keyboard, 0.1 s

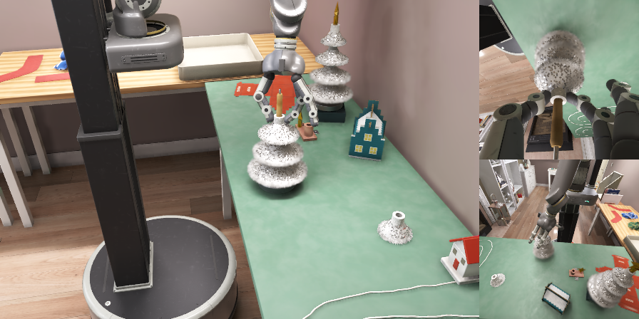R 100 565 1069, -7 94 -33, 98 1 -19, 25, tips 0 -26 176, 30 95 176, 0 22 178, -30 95 176. Camera 793, -1 55 83, 100 2 0

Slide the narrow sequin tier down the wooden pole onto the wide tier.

> x14 thumb 0 -5 1 middle 0 5 1
